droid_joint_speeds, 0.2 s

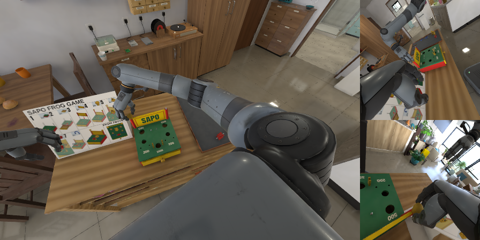R joints 60 28 -50 62 97 -80 -76, 612 -42 1053, 1 1 -100, -35 93 0, 24, tips 16 23 123, 25 64 125, 6 63 125, -13 40 67. L joints 31 75 -26 110 109 -71 -48, 515 257 1157, -2 0 -100, -17 98 0, 35, tips 17 -21 123, 26 -72 125, 6 -73 124, -15 -73 121. Torso joints 851. Base. Head -33 54. Camera 111 -39 1596, 49 -32 -81, -55 -84 0

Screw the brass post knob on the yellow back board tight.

[-0.45, 0.47, 0.01, 1.05, -0.51, 0.88, 1.66, 0.92, 0.000, 0.018, -0.005, -0.005, -0.013, -0.006, 0.000, -0.005, -0.008, 0.000, 0.000, -0.016, -0.01, 0.01, 0.01, 0.01, 0.01, 0.00, 0.00, 0.64, 0.000, 0.000, 0.000, 0.000, 0.000, 0.000, 0.000, 0.000, 0.000, 0.000, 0.000, 0.000, 0.000, 0.000, 0.000, 0.00, 0.00, 0.00]
